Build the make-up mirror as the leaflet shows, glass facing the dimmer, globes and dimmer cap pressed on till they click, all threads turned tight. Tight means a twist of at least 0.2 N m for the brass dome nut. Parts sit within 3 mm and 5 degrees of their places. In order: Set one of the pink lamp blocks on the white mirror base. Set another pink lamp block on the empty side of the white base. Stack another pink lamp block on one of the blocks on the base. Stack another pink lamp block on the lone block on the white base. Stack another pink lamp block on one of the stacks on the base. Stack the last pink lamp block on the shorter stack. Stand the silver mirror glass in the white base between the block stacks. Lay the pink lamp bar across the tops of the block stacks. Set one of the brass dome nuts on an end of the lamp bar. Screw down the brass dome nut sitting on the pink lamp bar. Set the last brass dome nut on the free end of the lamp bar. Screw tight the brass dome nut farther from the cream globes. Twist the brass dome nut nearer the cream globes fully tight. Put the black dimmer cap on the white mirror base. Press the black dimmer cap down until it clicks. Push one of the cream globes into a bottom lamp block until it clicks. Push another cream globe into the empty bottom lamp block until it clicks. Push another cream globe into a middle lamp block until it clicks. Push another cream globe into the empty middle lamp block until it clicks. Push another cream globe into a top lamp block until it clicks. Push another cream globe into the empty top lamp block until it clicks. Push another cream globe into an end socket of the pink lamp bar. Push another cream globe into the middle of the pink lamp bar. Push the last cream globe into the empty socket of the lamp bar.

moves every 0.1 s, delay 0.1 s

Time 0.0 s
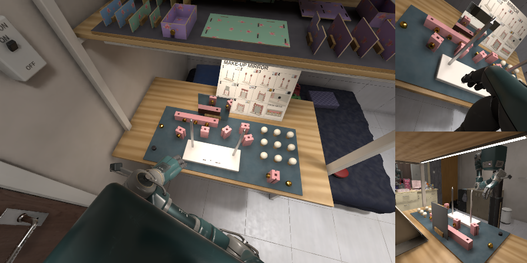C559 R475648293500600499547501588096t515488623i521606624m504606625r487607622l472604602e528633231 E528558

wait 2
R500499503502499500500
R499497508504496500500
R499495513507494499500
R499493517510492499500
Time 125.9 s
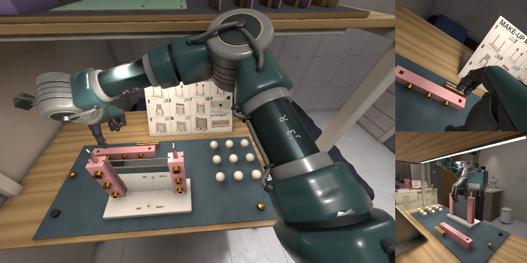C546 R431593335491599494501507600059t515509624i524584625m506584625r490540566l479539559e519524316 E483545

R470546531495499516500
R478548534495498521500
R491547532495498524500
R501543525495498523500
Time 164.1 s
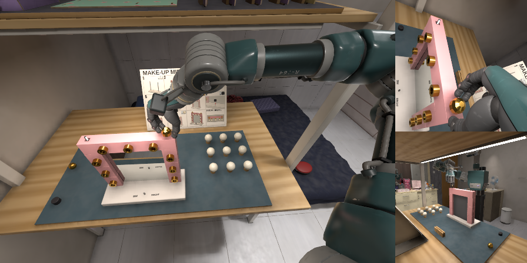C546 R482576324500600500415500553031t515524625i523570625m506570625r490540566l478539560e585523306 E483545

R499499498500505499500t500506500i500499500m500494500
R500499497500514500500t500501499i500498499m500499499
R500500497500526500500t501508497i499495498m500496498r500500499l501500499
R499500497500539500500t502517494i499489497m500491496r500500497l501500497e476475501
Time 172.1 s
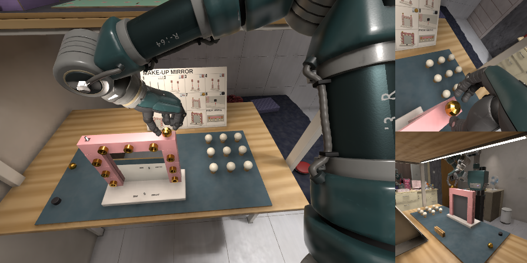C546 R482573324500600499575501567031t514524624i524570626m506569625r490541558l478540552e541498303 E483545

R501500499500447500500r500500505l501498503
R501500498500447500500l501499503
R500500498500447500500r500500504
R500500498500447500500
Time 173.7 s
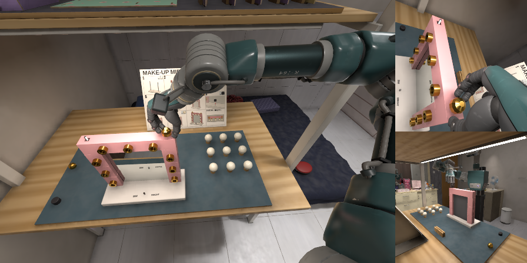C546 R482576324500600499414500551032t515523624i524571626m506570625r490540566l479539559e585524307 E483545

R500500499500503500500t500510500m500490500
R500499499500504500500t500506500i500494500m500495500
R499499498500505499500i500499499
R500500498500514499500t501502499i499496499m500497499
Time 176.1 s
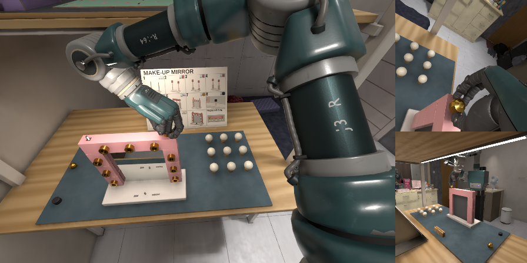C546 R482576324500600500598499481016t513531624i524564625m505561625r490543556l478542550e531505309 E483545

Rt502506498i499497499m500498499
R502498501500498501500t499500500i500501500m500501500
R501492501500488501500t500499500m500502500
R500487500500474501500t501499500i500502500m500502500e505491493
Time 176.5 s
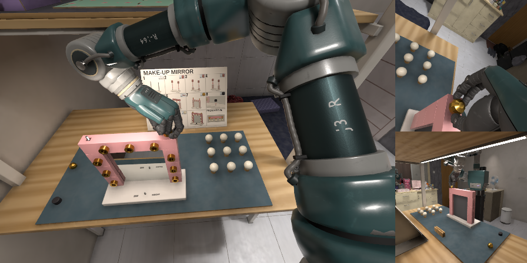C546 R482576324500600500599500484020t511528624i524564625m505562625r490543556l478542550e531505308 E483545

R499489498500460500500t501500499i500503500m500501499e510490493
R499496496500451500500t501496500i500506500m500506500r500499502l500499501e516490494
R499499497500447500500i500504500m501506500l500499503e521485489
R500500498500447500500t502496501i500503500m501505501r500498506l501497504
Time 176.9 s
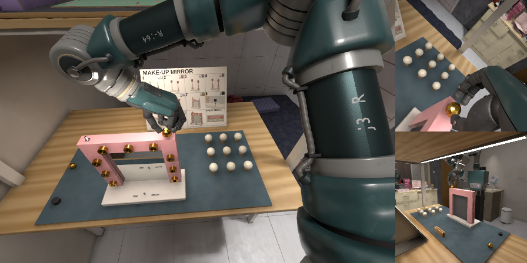C546 R482573324500600499594500533024t513527624i524567625m505565625r490542556l478542551e535501306 E483545

R500499497500447500500r500499504l501498505e537497497
R500500498499447500500r500498504l501499503
R500500498500446500500t501500500m500501500r500500505
R500500498500447500500l500500502
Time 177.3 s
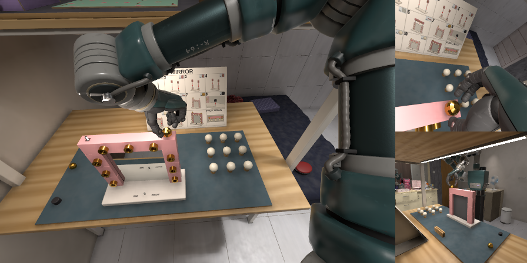C546 R482573324500600499535501594032t514523625i524570625m506570626r490540562l479539556e555501305 E483545

R501500498500447500500
R501500499500447500500
R500502499500447501500l500500502
R500504500500449501500
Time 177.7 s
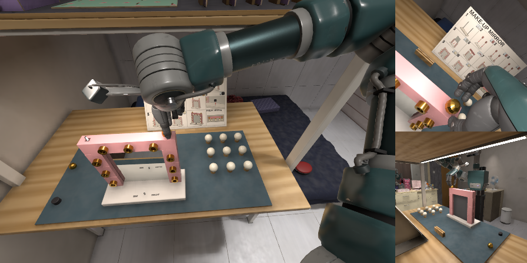C546 R482573324501600499459501591032t515523624i524570625m506570625r490541565l478539558e577514306 E483545

R499507501500456500500e531531499
R498509501500465500500e520523500
R498507500500479501500
hold
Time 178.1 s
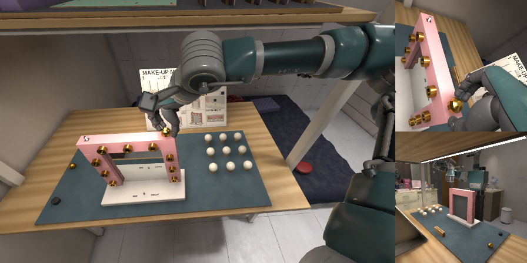C546 R482576324500600500415500553032t515523624i524570625m506570625r490541566l478539559e585524307 E483545

R500500498499499500500
hold
hold
R499500499500502500500t500503500i500498500m500497500
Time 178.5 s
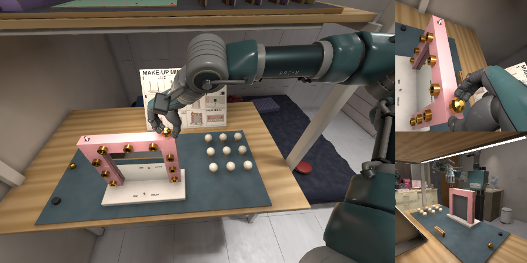C546 R482576324500600499414500551032t515523624i524570625m506570625r490541566l478539559e586524307 E483545

R499500498500504499500t500505500i500495500m500495500
R499499497501504499500t500505500m500495500
R499499498500505500500t500505500i500495500m500495500
R500500498500514500500t500505500i500500499m500499500
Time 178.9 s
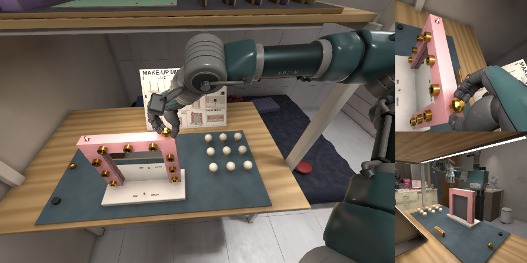C546 R482576324500600500416500555024t515528624i524567626m506567626r490541566l478539559e585523307 E483545

R500500497500526500500i500501500
R500500497500539499500t500504498i499496499m500496498
R499500497500548499500t501514495i498489498m500490496r500500498l501500498e463468502
R498500498501552499500t503523491i498483496m500486494r500500497
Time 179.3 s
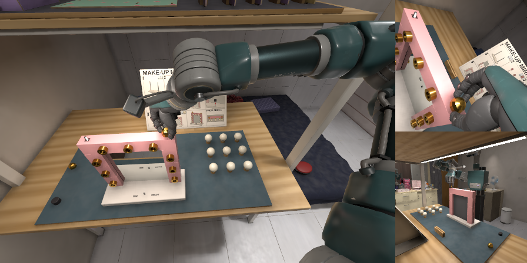C546 R482576324500600498447502585020t515532624i524568626m506566625r490541566l478539559e575514307 E483545

R498499498501553499500t503525490i498484495m500487494l501501497
R498499498501553500500t504525490m499488495r500500497e446475500
R498499498500553500500r500500497l501501498
R498498499500553500500t505525490l500500498
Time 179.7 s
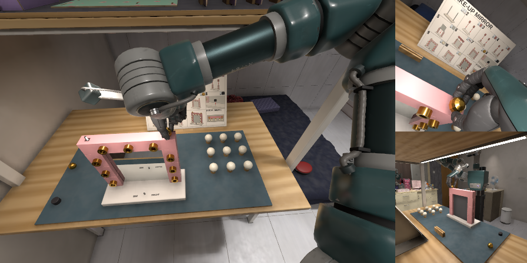C546 R482576324500600499510501599016t514533623i525565625m506563624r490541563l479540556e559505307 E483545

R498498500500552499500t504518494i498489497m500492498r500500497l500500498e454492499
R499499500500552499500l500500498e458493497
R499499500500553500500t505522492i497488497m500492497r499501497l500501498e464496496
R500499501500553500500t505525490i497487496m500490496l500501498
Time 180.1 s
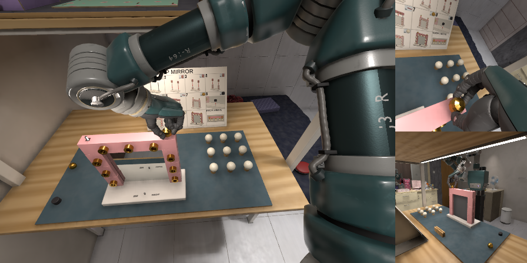C546 R482577324500600499576500565017t514532624i525565625m506563625r491541559l479540554e540501307 E483545

R500499501500551500500i497486496l500501498
R501499501500544500500r500501498e487506503
R502499501500535500500t505524491i498487496m500491496l500501499
R502499501500520500500
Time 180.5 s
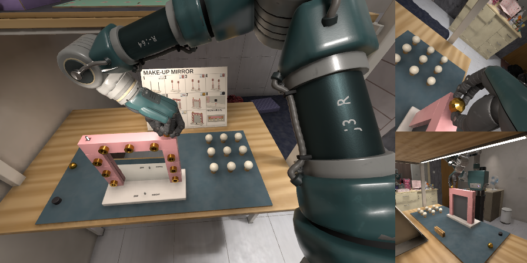C546 R481576324500600499600500499016t514532624i524565626m506562625r490542557l478541552e530503307 E483545

R502499500500507501500t506523492i498488496m500492497r500501499
Rt506522492
Rt506521492i498489496m500493497
Rt504516495i499492498m500495498
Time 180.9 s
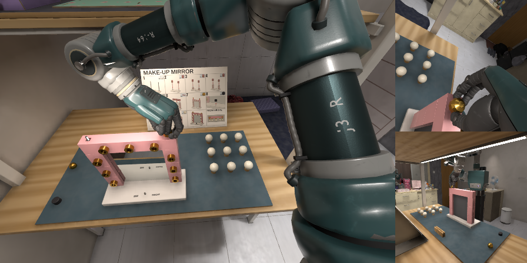C546 R481576324500600499598500482017t514531624i524564626m506562625r490543556l478542551e530503307 E483545

R502499501t501506498i500497499m500498499
R502498501500498501500t499500500i500501500m500501500
R502492501500487501500t500499500i500501500m500502500
R500487500500472501500t500499500i500502500m500502500
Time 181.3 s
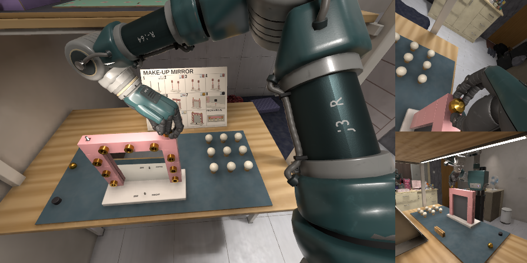C546 R482576324500600499599500484021t513528624i524565625m506563625r490543556l478542551e530503307 E483545

R499490498500456500500t501500499i500503500m500502499e513490494
R499496497500446500500t501496500i500506500m500506500r500499502l500499501e520491495
R499500497500442500500t501495500i500504500l500500503e529495498
R500500497500442501500r500499505l500499504
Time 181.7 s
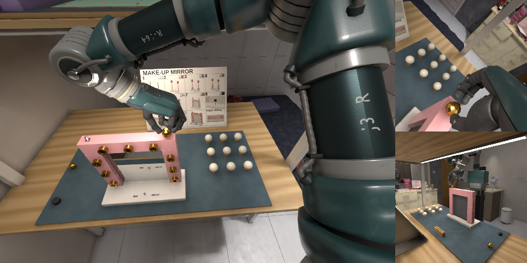C546 R482573324500600499588501548027t514526624i524569626m506567625r490542557l478541551e539500305 E483545

R501500498500442500500m501502500l501497504
R501499498500441500500r500499507l501498505e552510501
R500500498500441500500l500500503
R500500498500442501500r500499504l500500503
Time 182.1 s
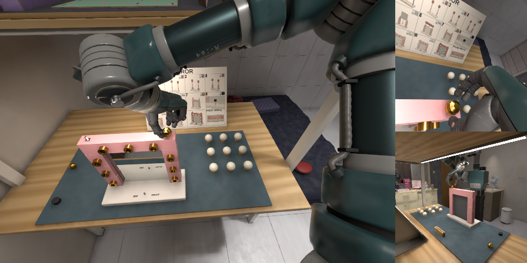C546 R482573324500600499532501595032t514524624i524570626m506570625r490541561l478539556e553502306 E483545

R500502499500443501500e560532501
R501504500500444500500r500500501
R500507500501451500500
R499510501500461501500
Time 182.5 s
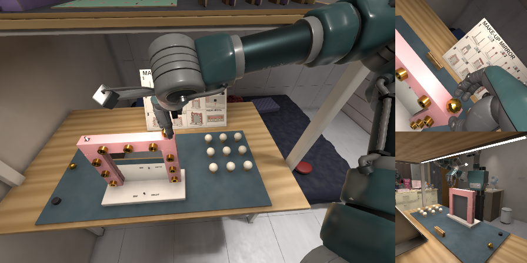C546 R482574324501600500443501582032t514523624i524570626m507570625r490540566l478539559e580517306 E483545

R498507501500477501500
hold
hold
hold
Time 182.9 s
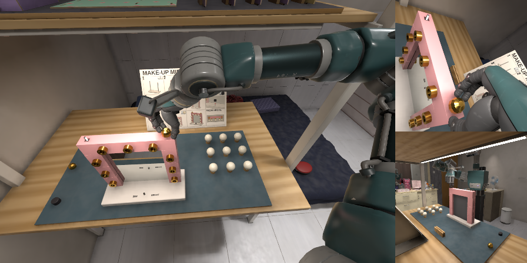C546 R482576324500600500423500563032t514523624i524571626m507570625r490540566l478539559e584522307 E483545

R499500498499502500500t501501500i500497500m500498500
R499500498499504500500t501507500i500494500m500493500
R499500498500504500500t500509500m500495500
R499500498500505499500t500504500i500494500m500495500e499493498
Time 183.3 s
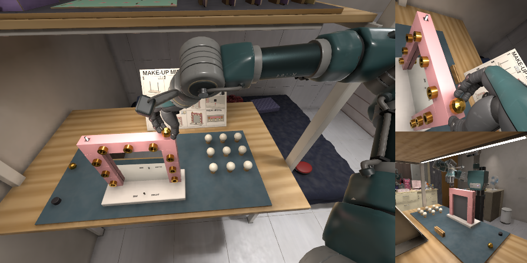C546 R482576324499600499425500566025t515527624i524567626m507567625r490540566l478539559e583522307 E483545

R500500498500516499500t500503501i499500500m500501500
R500500497500529500500t501504499i499495499m500497499
R500500496500542500500t501515495i498490497m499492497r500500498l501500498
R499500497500552499500t502522491i498485495m499487495r500500497e452468503
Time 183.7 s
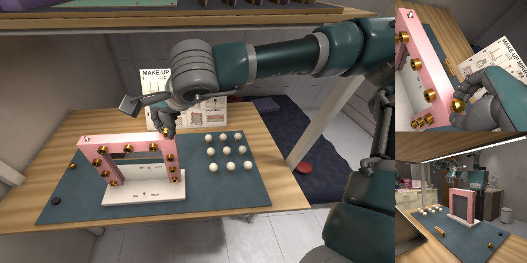C546 R482576324500600499448501585020t515531624i524567626m507566625r490540566l478539559e575515307 E483545

R498499498500557499500t503523490i497483494m499486494l501501497
R498499498500558499500r500500497e440473500
R498499499500558500500t503520493i498486496m500490496r500500497l501500498
R498498499500558499500t502519493i498487496l500500498
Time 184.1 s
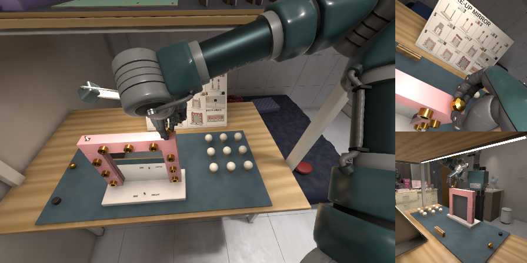C546 R482577323500600498516502599017t515532623i524565625m506564624r490540563l479540556e558505307 E483545

R499499499500557499500t502517494i498488496m500493497r500500497l500500498e452495499
R499499500500557499500t502516495i498489497l500500498
R500498500501557500500t503519494i498488497m500492497r500501497l500501498
R500499500500556500500t502518494i498489497m500493497l500501498e476507503
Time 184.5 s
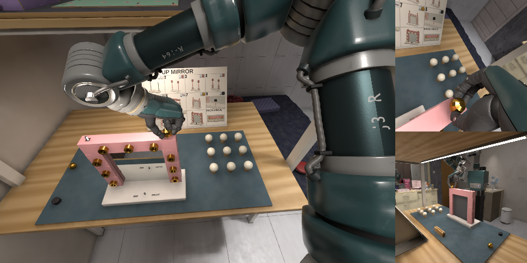C546 R481577324500600499589501546018t515531624i524565625m506564625r490540559l479540553e535503307 E483545

R501499500500548500500t503521492i498488496m500492496r500501498
R501499500500537500500t504524491i498487496m500491496r499501498l500501499
R502499499500521500500t504525490i498487495m499490496l500501499
R502499499500508500500r499501499
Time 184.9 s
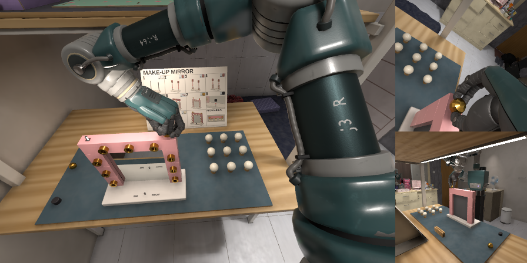C546 R481577324500600499599500484017t514531624i524564625m506563624r490541557l478541552e531505308 E483545

Rr500502499
hold
Rt504520493i498490497m500493497r500501500
R502498499500500500500t501507498i499497499m500498499r500499500
